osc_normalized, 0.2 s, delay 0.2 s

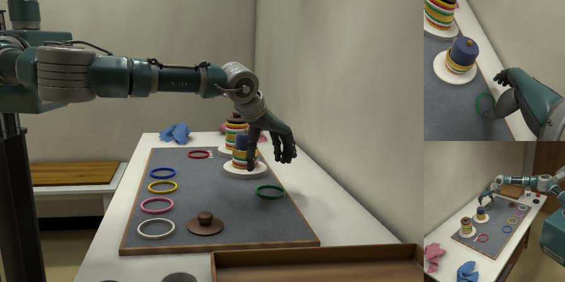R 711 -64 88, 2 -1 -100, 63 78 0, 83, tips 15 -2 125, 21 96 125, 4 95 125, -12 96 122, -28 97 106. Camera 760 -872 361, -21 94 -27, 98 22 0

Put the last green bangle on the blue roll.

[0.010, -0.011, -0.061, 0.000, 0.000, 0.000, -0.73, 0.000, 0.000, 0.000, 0.000, 0.000, 0.000, 0.000, 0.000, 0.000, 0.000, 0.000, 0.000, 0.000, 0.000, 0.000]
